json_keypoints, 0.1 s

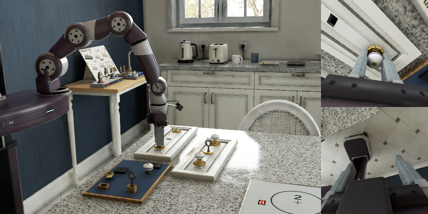R 288 -319 285, 0 0 -100, 0 -100 0, 94. L 416 381 48, -1 0 -100, 65 -76 -1, 33. Base. Camera 1188 -900 551, -50 84 -24, 86 50 -3
{"right": {"points": [288.4, -318.9, 405.4, 288.3, -261.9, 285.4, 288.3, -375.9, 285.4]}, "left": {"points": [416.9, 380.5, 167.8, 432.7, 360.4, 47.7, 398.6, 400.6, 48.0]}, "base": [0.0, 0.0, 0.000]}

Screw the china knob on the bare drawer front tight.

{"right": {"points": [288.7, -318.7, 405.5, 288.5, -261.7, 285.5, 288.5, -375.7, 285.5]}, "left": {"points": [416.8, 380.8, 168.9, 442.7, 360.1, 48.9, 390.3, 401.3, 49.0]}, "base": [0.2, 0.1, -0.001]}
